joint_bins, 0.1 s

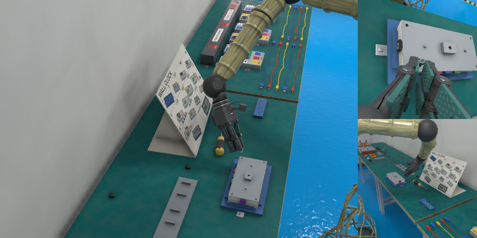R joints 87 42 58 101 -51 -56 51, 584 -105 90, -47 44 -76, 35 89 30, 8. Torso joints 826. Base. Camera 480 1161 1105, 20 -79 -58, -97 -25 0

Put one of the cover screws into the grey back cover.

130 128 122 127 137 133 152 0 128 128 128 128
